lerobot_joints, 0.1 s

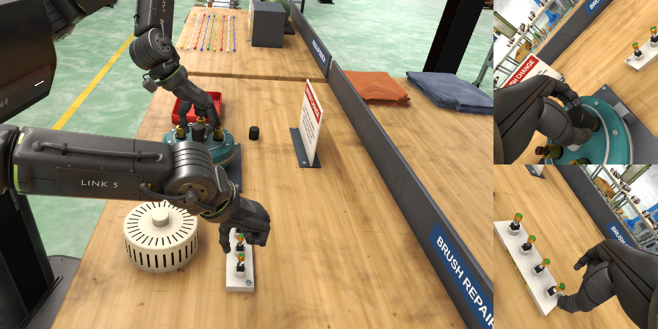R joints 97 38 -110 65 111 -42 -16, 675 -217 974, 0 0 -100, 81 58 0, 30, tips 13 10 105, 12 69 105, 5 37 62, -9 33 56, -18 33 50. L joints 126 19 -129 115 73 -62 111, 507 64 1017, -1 0 -100, -98 -22 1, 36, tips 12 -15 104, 20 -63 105, 5 -63 105, -8 -34 52, -18 -33 47. Torso joints 727. Base. Camera 731 -655 1435, -12 82 -56, 98 19 7
{"right_j1.pos": 96.6, "right_j2.pos": 38.0, "right_j3.pos": -109.9, "right_j4.pos": 65.0, "right_j5.pos": 111.1, "right_j6.pos": -41.7, "right_j7.pos": -15.9, "right_grip.pos": 38, "right_thumb_x.pos": 12.7, "right_thumb_y.pos": 9.8, "right_thumb_z.pos": 104.7, "right_index_x.pos": 12.4, "right_index_y.pos": 69.0, "right_index_z.pos": 105.4, "right_middle_x.pos": 5.0, "right_middle_y.pos": 36.6, "right_middle_z.pos": 62.1, "right_ring_x.pos": -8.6, "right_ring_y.pos": 33.4, "right_ring_z.pos": 55.9, "right_little_x.pos": -17.6, "right_little_y.pos": 33.0, "right_little_z.pos": 49.6, "left_j1.pos": 126.5, "left_j2.pos": 19.0, "left_j3.pos": -129.5, "left_j4.pos": 114.8, "left_j5.pos": 73.3, "left_j6.pos": -62.0, "left_j7.pos": 110.6, "left_grip.pos": 44, "left_thumb_x.pos": 12.3, "left_thumb_y.pos": -14.6, "left_thumb_z.pos": 104.4, "left_index_x.pos": 20.0, "left_index_y.pos": -62.8, "left_index_z.pos": 105.3, "left_middle_x.pos": 5.3, "left_middle_y.pos": -62.7, "left_middle_z.pos": 104.7, "left_ring_x.pos": -8.3, "left_ring_y.pos": -34.4, "left_ring_z.pos": 52.3, "left_little_x.pos": -18.3, "left_little_y.pos": -33.2, "left_little_z.pos": 47.0, "t1.pos": 727.5, "forward.pos": 0.0, "left.pos": 0.0, "turn_left.pos": 0.0}

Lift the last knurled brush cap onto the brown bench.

{"right_j1.pos": 96.5, "right_j2.pos": 38.0, "right_j3.pos": -109.9, "right_j4.pos": 65.0, "right_j5.pos": 111.1, "right_j6.pos": -41.6, "right_j7.pos": -16.0, "right_grip.pos": 38, "right_thumb_x.pos": 12.4, "right_thumb_y.pos": 9.7, "right_thumb_z.pos": 104.7, "right_index_x.pos": 12.4, "right_index_y.pos": 69.9, "right_index_z.pos": 105.4, "right_middle_x.pos": 5.0, "right_middle_y.pos": 36.6, "right_middle_z.pos": 62.2, "right_ring_x.pos": -8.7, "right_ring_y.pos": 33.3, "right_ring_z.pos": 55.9, "right_little_x.pos": -17.7, "right_little_y.pos": 33.0, "right_little_z.pos": 49.3, "left_j1.pos": 123.1, "left_j2.pos": 32.4, "left_j3.pos": -127.8, "left_j4.pos": 117.0, "left_j5.pos": 68.4, "left_j6.pos": -43.0, "left_j7.pos": 72.5, "left_grip.pos": 44, "left_thumb_x.pos": 12.7, "left_thumb_y.pos": -15.3, "left_thumb_z.pos": 104.2, "left_index_x.pos": 20.0, "left_index_y.pos": -62.9, "left_index_z.pos": 105.2, "left_middle_x.pos": 5.3, "left_middle_y.pos": -63.0, "left_middle_z.pos": 104.6, "left_ring_x.pos": -8.4, "left_ring_y.pos": -34.7, "left_ring_z.pos": 53.4, "left_little_x.pos": -18.2, "left_little_y.pos": -33.6, "left_little_z.pos": 47.1, "t1.pos": 728.4, "forward.pos": -0.1, "left.pos": 0.0, "turn_left.pos": 0.0}
